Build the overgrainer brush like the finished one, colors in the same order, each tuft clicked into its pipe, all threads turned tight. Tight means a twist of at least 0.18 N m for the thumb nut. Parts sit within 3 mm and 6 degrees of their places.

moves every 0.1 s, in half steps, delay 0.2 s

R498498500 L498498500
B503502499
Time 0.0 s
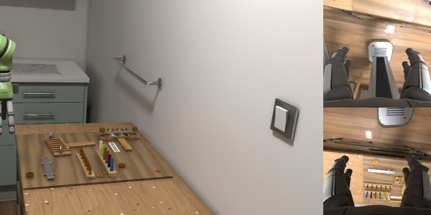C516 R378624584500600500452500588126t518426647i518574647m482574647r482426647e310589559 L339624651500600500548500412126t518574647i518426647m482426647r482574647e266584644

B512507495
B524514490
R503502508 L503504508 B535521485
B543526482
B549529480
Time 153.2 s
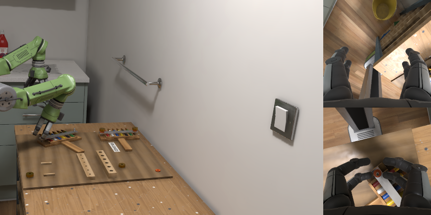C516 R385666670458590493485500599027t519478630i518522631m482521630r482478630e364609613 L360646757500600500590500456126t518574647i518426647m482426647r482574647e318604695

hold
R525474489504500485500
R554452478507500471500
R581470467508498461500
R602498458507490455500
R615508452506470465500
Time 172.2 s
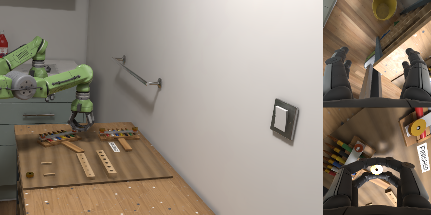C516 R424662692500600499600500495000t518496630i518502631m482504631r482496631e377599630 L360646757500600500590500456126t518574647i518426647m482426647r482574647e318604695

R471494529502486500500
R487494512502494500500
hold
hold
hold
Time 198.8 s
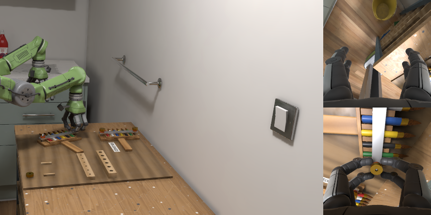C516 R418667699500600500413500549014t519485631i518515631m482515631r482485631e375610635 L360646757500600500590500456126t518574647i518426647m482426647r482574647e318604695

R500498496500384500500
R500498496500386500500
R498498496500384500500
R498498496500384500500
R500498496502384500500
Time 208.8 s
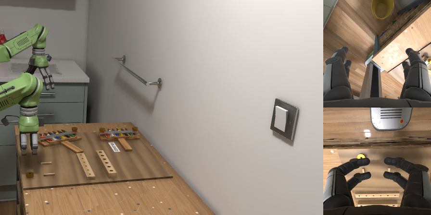C516 R396658600500600500465500594028t518478631i518522631m482522631r482478630e332618562 L363630749500600499590499456126t518574647i518426647m482426647r482574647e323588684

hold
R490494519
hold
hold
hold
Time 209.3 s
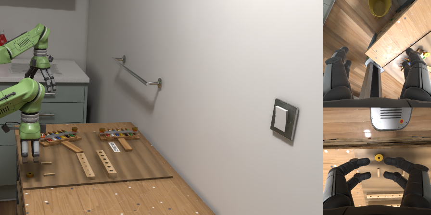C516 R398658593500600500464499593028t518478631i518522631m482522631r482478630e334618557 L366630742500600500590500456126t518574647i518426647m482426647r482574647e324588680

hold
hold
hold
hold
R497516506
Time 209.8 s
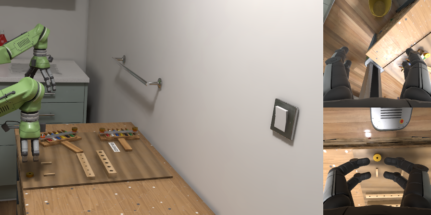C516 R399658591500600501465499594028t518478631i518522631m482522631r482478630e333618557 L366629741500600500590500456126t518574647i518426647m482426647r482574647e324588680

R498534504500496500500
R500542500500496500500
R502542498500496498500
R500542498
R500540500500498500500
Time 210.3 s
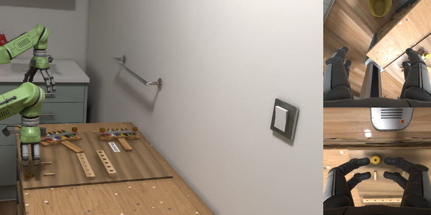C516 R399666593499600500463500593028t518478631i518522631m482522631r482478630e333621557 L366630742500600500590500456126t518574647i518426647m482426647r482574647e324588680

R498534500
R498526498
R498514498
hold
hold
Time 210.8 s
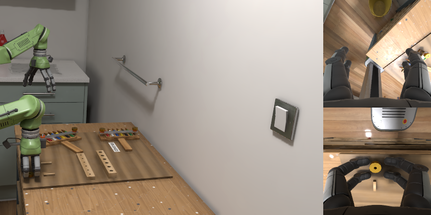C516 R399675593499600500461500592028t518478631i518522631m482522631r482478630e332624557 L366630742500600500590500456126t518574647i518426647m482426647r482574647e324588680

hold
Rt500507500i500495500m500495500r500505500
hold
R500500498i500495500m500495500r500505500
Rt500503500i500495500m500495500r500505500
Ri500495500m500495500r500505500
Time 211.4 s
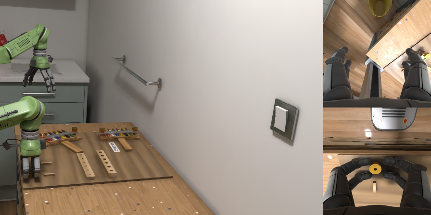C516 R399675593500600500461500592018t518484631i518518631m482518631r482482630e332624557 L366630742500600500590500456126t518574647i518426647m482426647r482574647e324588680

Rt500502500i500495500m500495500r500505500
Rt500503499i500495500m500495500r500505500
Rt500504499i500495500m500495500r500505500
Rt500504500i500495500m500495500r500505500
Rt500504500i500495500m500495500r500505500
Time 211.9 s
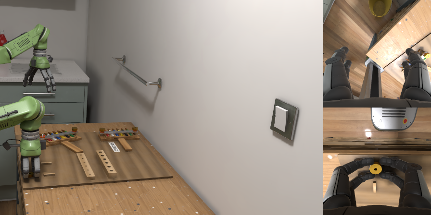C516 R399675593500600500461500592007t518488631i518511631m482511631r482488631e332624557 L366630742500600500590500456126t518574647i518426647m482426647r482574647e324588680

Rt500504500i500495500m500495500r500505500
Rt500504500
Rt500507494i500487491m500487491r500513491
Rt500517486i500474478m500474478r500526478
Rt500523480i500467467m500467466r500533467
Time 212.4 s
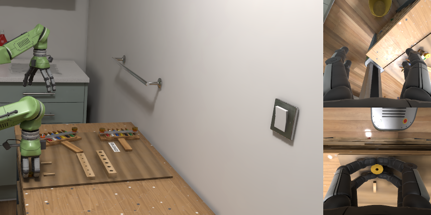C516 R399675593500600500461500592000t518493631i518506632m482506632r482493631e332624557 L366630742500600500590500456126t518574647i518426647m482426647r482574647e324588680

Rm500468468r500531469
R498488500500498498500
R498472504500492498500r500532468
R496468519500468500500
R493476543500428502500
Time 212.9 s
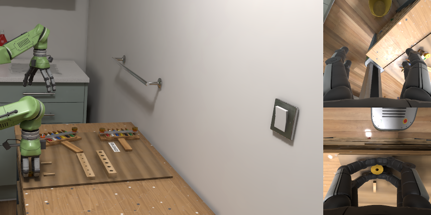C516 R399674593500600500460500592000t517494630i518505631m482504630r482495630e332623557 L366630742500600500590500456126t518574647i518426647m482426647r482574647e324588680

R491486557500402500500
R491490561500394500500
R491490563500392500500
R491490563500392500500
R489492562500394500500
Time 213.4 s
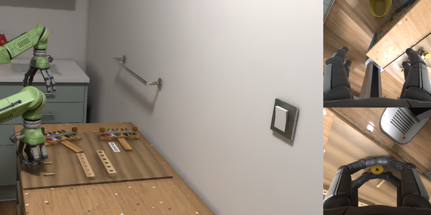C516 R397669607500600499407501537000t517494630i518505631m482504631r482496631e340621560 L366630742500600500590500456126t518574647i518426647m482426647r482574647e324588680

R489492562502392502500
R491490561502392502500
R493490561502392500500
R493490563502394500500
R491492561500394500500
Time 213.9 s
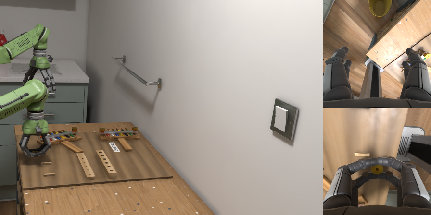C516 R395667625500600499421500439000t517494630i518505631m482504631r482496631e347617568 L366630742500600500590500456126t518574647i518426647m482426647r482574647e324588680

R491490563500392500500
R491490563502392502500
R491490561502392502500
R491490561502392500500
R491490561502394500500
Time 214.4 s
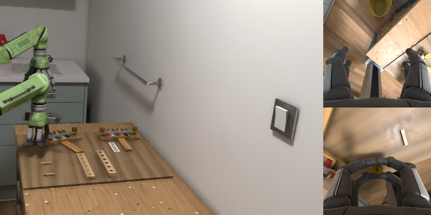C516 R393664645500600499522499402000t517494630i518505631m482504631r482496631e353612580 L366630742500600500590500456126t518574647i518426647m482426647r482574647e324588680

R491490563502392500500
R493490563502392500500
R491490561500392500500
R491490559500398500500
R492492553502406502500
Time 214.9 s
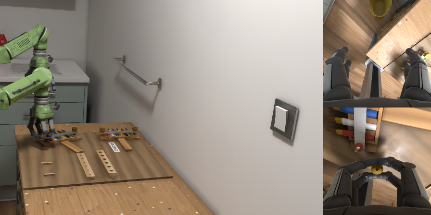C516 R391662661501600499591499459000t517494630i518505631m482504631r482496631e357605594 L366630742500600500590500456126t518574647i518426647m482426647r482574647e324588680

R494494537502432502500
R498494514502470500500
hold
R500498496502500500500
hold
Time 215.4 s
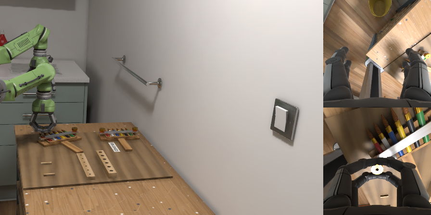C516 R390661672500600499598500518000t517494630i518505631m482504631r482496631e359601601 L366630742500600500590500456126t518574647i518426647m482426647r482574647e324588680

R498502498
R494510501
R494512501
R498510498
R498506496
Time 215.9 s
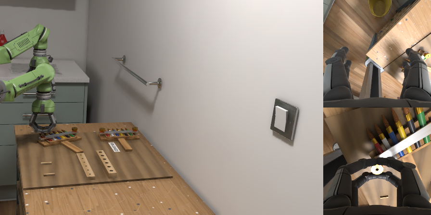C516 R389663672500600500598500518000t517494630i518505631m482504631r482496631e359602601 L366630742500600500590500456126t518574647i518426647m482426647r482574647e324588680

R498506496
R498506498
R500502498
hold
hold
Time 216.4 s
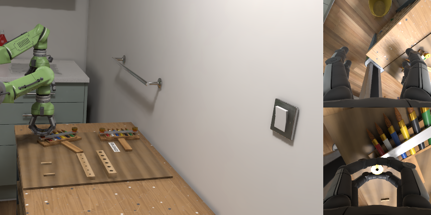C516 R389665672500600500598500518000t517494630i518505631m482504631r482496631e359602601 L366630742500600500590500456126t518574647i518426647m482426647r482574647e324588680

hold
R498502498
R498504498
R500504496
R500504496500508500500
R500502498500550500500
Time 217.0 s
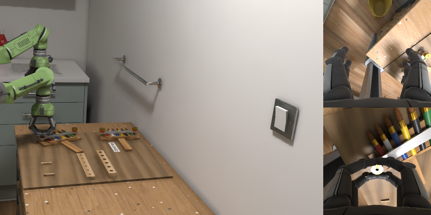C516 R389666672500600500598500518000t517494630i518505631m482504631r482496631e359603601 L366630742500600500590500456126t518574647i518426647m482426647r482574647e324588680

R498500498500594500500
R498500498500612500500
R498500498500614500500
R500500498502616500500
R500500498502616500500
